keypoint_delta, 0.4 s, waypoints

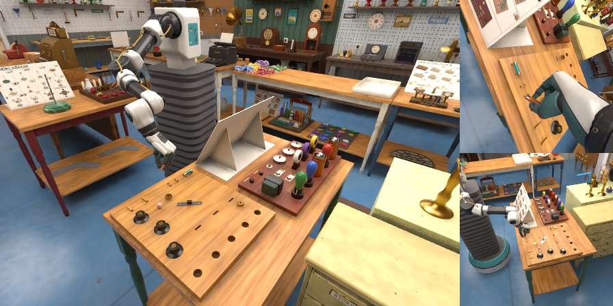R -248 511 748, -22 97 -9, 97 21 -10, 1, tips 15 35 124, 16 57 125, 6 45 63, -10 42 56, -22 42 51. Base. Camera 597, 1 51 86, 100 -1 0

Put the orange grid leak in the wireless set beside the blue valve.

R489497511498494473488495483t501510497i502490497m500500500r500500500l500500500
